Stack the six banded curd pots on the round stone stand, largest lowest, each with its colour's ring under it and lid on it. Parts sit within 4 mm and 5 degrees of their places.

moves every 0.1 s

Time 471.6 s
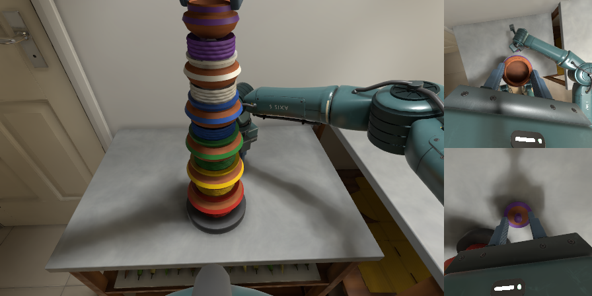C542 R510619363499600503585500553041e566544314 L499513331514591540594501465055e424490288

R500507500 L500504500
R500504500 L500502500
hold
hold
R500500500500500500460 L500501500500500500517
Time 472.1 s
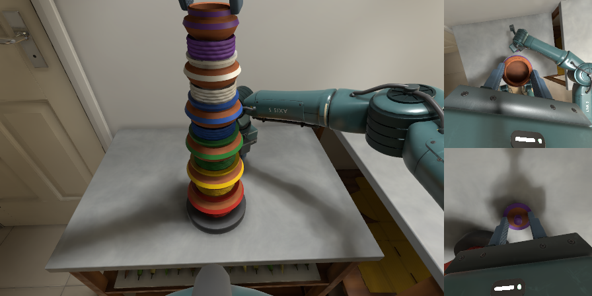C542 R510621363499600503585500553041e566545314 L499514331514591540594501465055e423490288

R500500500500500500460
R500500500500500500460
hold
hold
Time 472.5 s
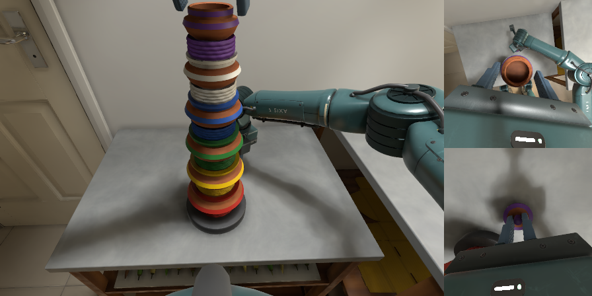C542 R510621363499600503585500553015e566545314 L499514331514591540594501465072e423490288

hold
R500498500 L500498500
R500493500e499492501 L500492500
R500485500 L498485499500500500538
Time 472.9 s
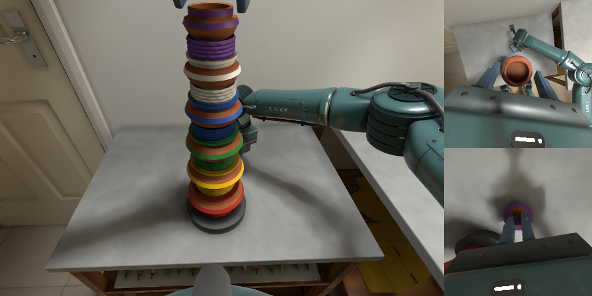C542 R510620363499600503585500553014e566543314 L499512331514591540594501465072e424490288

R501473501 L488481493
R504463503 L477481487
R505454504 L468482483
R505450504 L463484480e470498483
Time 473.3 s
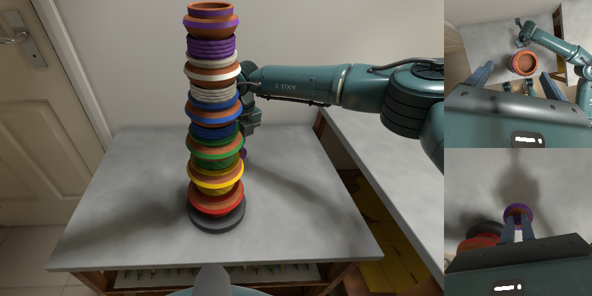C542 R512604364499600503585500553014e568535314 L490504326514591540594500465102e417489284

R505449503 L460486480e468500481
R505449502 L458489482e469505483
R505449501 L456492486e469509484
R504450500 L456496491e471511485
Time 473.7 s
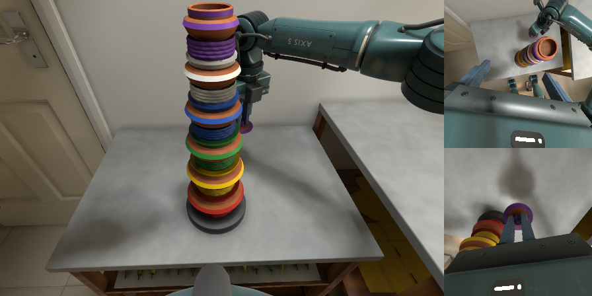C542 R514582366499600503585500553014e569524312 L471499319515590540594500465110e403491276

R503449499 L458503501e473515488
R503449497 L461509512
R503449495 L469515521
R502451494 L481518524
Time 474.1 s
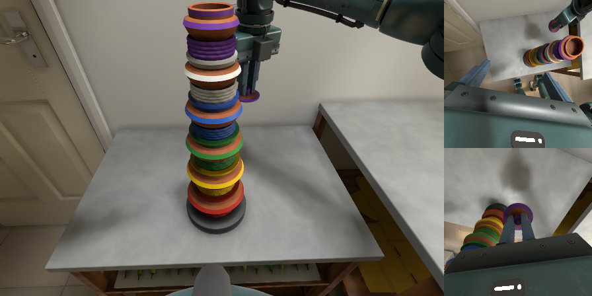C542 R515559364499600503585500553014e568514309 L455502323515591540594500465110e393498273

R501450492 L489515521
R500450490 L494510515
R499451488 L498505508
R499452485
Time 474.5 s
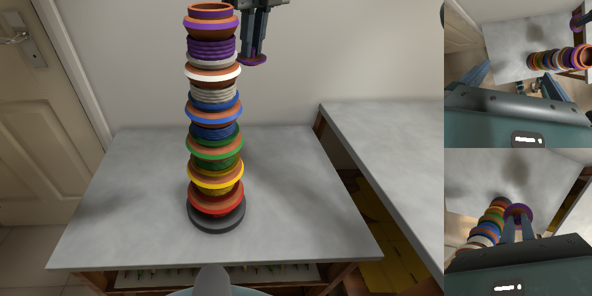C542 R515537360499600503585500553014e564505306 L451507330514591539594500465110e391502274

R497452482
R495454480
R492456477e485477485
R488459473e485473480
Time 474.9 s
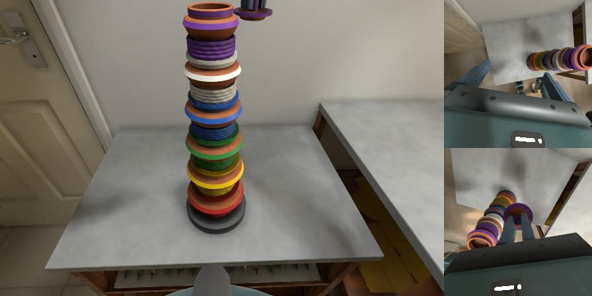C542 R513516351499600503585500553014e559495300 L451507330514591540594501465110e391502274

R484465469e486472477
R480473466e489475477
R475486466e494483483
R475499471e498491490
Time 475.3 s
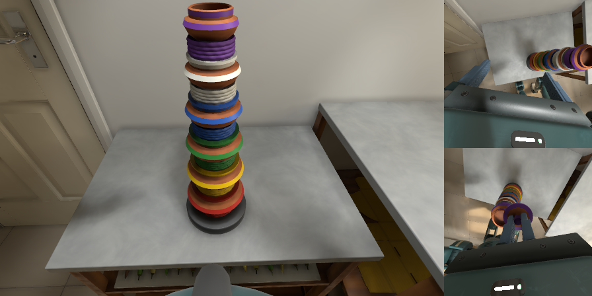C542 R504504337499600503585499553014e554485291 L451507330514591540594501465110e391502275

R480506479e500496495
R486507487e501498498
R493504494
hold
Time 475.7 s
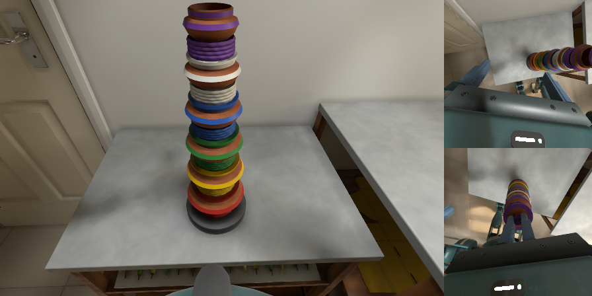C542 R498506330499600503585499553014e554483289 L451507330514591540594501465110e391502275

hold
hold
hold
R500506500
R500511500
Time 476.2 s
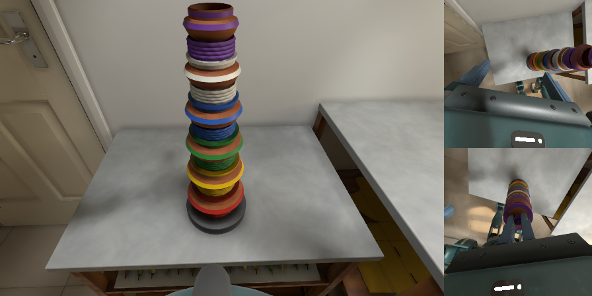C542 R498508330499600503585499553014e555484289 L451507330514591540594501465110e391502275

R500511500
R500509500
R500508500
R500506500500500500519
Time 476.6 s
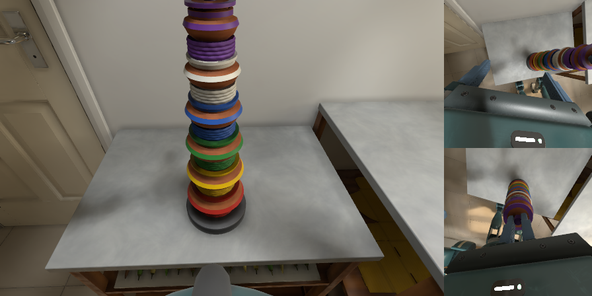C542 R498512330499600503585499553014e557485291 L451507330514591540594501465110e391502274

hold
hold
hold
R500498500
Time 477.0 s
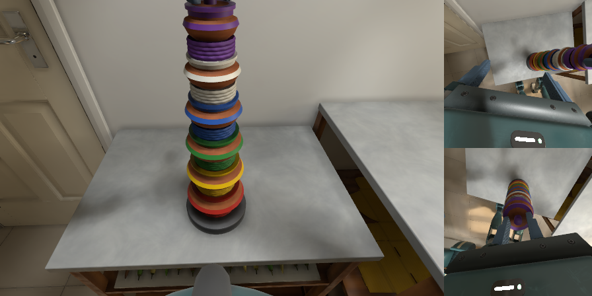C542 R498513330499600503585499553033e558485291 L451507330514591540594501465110e391502274

R500489500
R502479500500500500540
R512475500500502500540
R525477501500505500540
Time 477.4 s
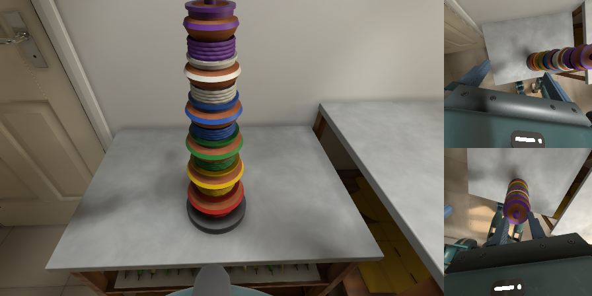C542 R500505330499600503585499552044e556483289 L451507330514591540594501465110e391502275

R538485502500506500540e525494493
R545496502500506500540e537496493
R548503502500506500540
R547508501500506500539
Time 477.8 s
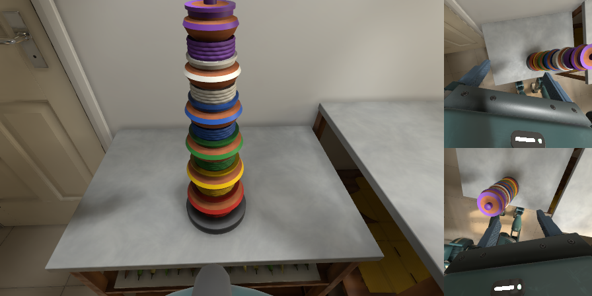C542 R518502331499600503590500544080e570482287 L451507330514591540594501465110e391502275

R544510502500506500500
R539509501500506500500
R529507501500504499500e522504493
R519504501500503499500
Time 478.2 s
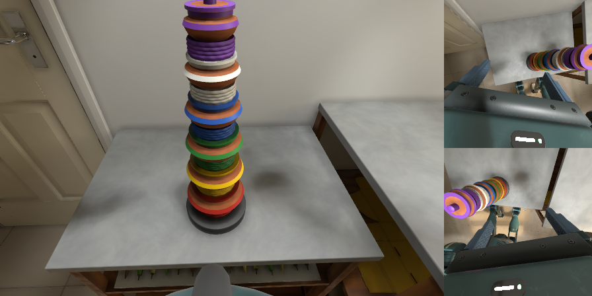C542 R535506332499600503593499536110e585485284 L451507330514591540594501465110e391502274

R509501500
hold
R500500500
hold
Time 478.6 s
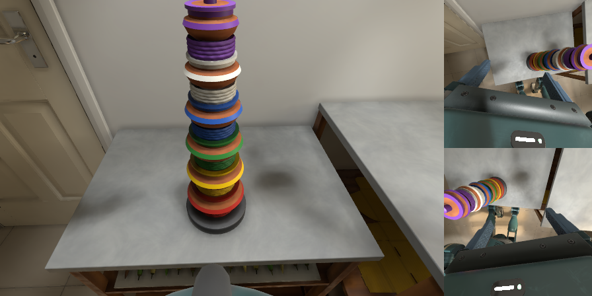C542 R538506332500600503594499535110e587485283 L451507330514591540594501465110e391502274

hold
hold
hold
hold
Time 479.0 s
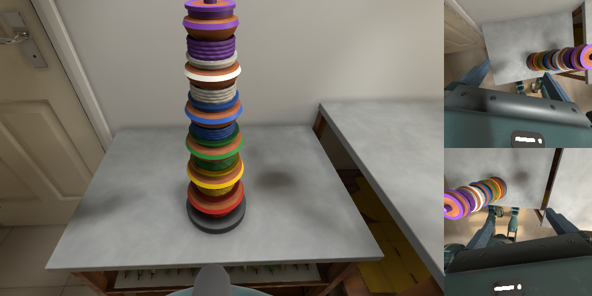C542 R538506332500600503594499535110e587485283 L451507330514591540594501465110e391502274

hold
hold
hold
hold
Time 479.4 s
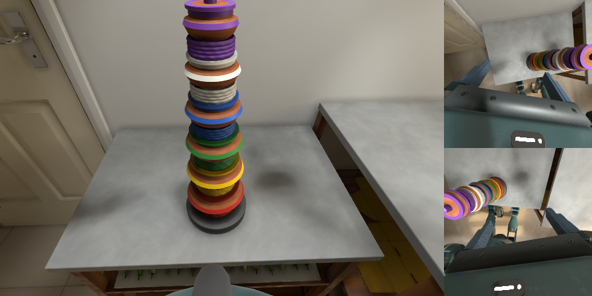C542 R538506332500600503594499535110e587485283 L451507330514591540594501465110e391502274

done
